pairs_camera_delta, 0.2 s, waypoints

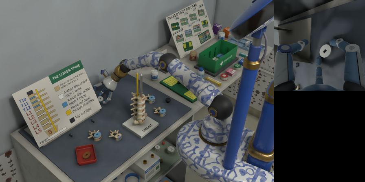R -223 33 2040, -64 69 33, 73 42 54, 67, tips 0 -43 147, 36 19 146, -37 20 146. Base. Camera 2102, -1 -79 -61

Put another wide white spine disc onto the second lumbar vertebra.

position x=-1 y=+3 z=+1 rotation rx=-0.1 ry=+0.0 rz=-0.1 grip=-4 thumb thumb_x=+0 thumb_y=+3 thumb_z=+0 index index_x=-3 index_y=+0 index_z=+1 middle middle_x=+4 middle_y=+0 middle_z=+1 | base forward=+0 left=+0 turn_left=+0.0
